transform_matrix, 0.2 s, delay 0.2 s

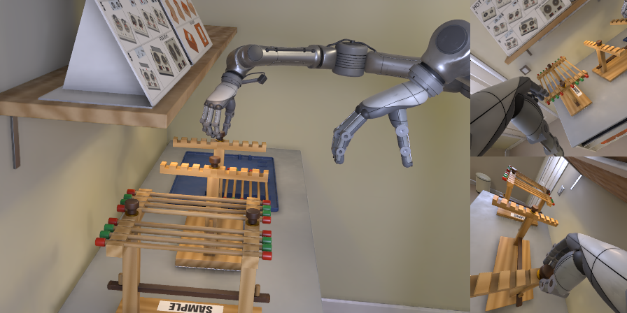R 840 -199 306, 0 0 -100, 54 84 0, 29, tips 15 28 134, 25 73 135, 6 73 135, -11 73 132. L 519 431 461, 0 0 -100, -100 0 0, 104, tips 9 10 133, 25 -112 135, 6 -113 135, -11 -113 131. Base. Camera 734 1394 755, 3 -95 -31, -100 -6 6
right matrix: -0.844 0.536 -0.002 0.840 0.536 0.844 -0.003 -0.199 0.000 -0.003 -1.000 0.306; gripper: 0.029; thumb: 0.015 0.028 0.134; index: 0.025 0.073 0.135; middle: 0.006 0.073 0.135; ring: -0.011 0.073 0.132
left matrix: 0.000 -1.000 -0.002 0.519 -1.000 0.000 -0.002 0.431 0.002 0.002 -1.000 0.461; gripper: 0.104; thumb: 0.009 0.010 0.133; index: 0.025 -0.112 0.135; middle: 0.006 -0.113 0.135; ring: -0.011 -0.113 0.131
base: 0.000 0.000 0.000

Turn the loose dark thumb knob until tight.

right matrix: -0.825 0.566 -0.001 0.839 0.566 0.825 -0.001 -0.198 0.000 -0.002 -1.000 0.305; gripper: 0.008; thumb: 0.016 0.044 0.130; index: 0.024 0.063 0.133; middle: 0.006 0.067 0.134; ring: -0.011 0.066 0.132
